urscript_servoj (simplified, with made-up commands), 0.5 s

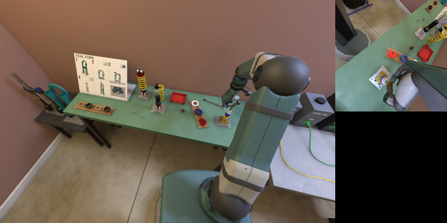R joints 18 34 94 51 -98, 538 -192 173, -10 -59 -80, 14 79 -60, 3, tips 17 33 106, 18 59 107, 7 44 66. Torso joints 655. Base. Camera 14 177 798, 60 3 -80, 4 -100 0
servoj([0.3136, 0.5966, 1.6437, 0.8967, -1.7167])
rq_move(247)
set_thumb([0.017, 0.033, 0.106])
set_index([0.018, 0.059, 0.107])
set_middle([0.007, 0.044, 0.066])
set_torso([0.655])
set_base([0.000, 0.000, 0.0000])

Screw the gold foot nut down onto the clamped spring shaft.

servoj([0.3720, 0.6531, 1.5474, 0.9384, -0.6263])
rq_move(254)
set_thumb([0.019, 0.041, 0.103])
set_index([0.019, 0.052, 0.104])
set_middle([0.007, 0.045, 0.064])
set_base([0.000, 0.000, -0.0004])
